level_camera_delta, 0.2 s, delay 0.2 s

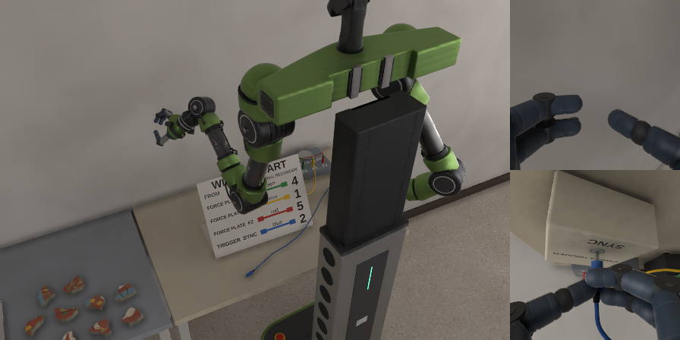R 330 1403 1546, -33 60 73, -87 11 -48, 0, tips 0 -7 129, 12 1 128, -12 11 132. L -399 1055 1505, -77 35 53, -22 63 -74, 22, tips 0 20 129, 12 -19 131, -12 -19 130. Base. Camera 1487, -2 65 76, 100 3 0

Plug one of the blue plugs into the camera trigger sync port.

R500504501500500500500t500506497i500497498m500484488 L500500500500500500499t500501500i500500500m500499500 B500500500
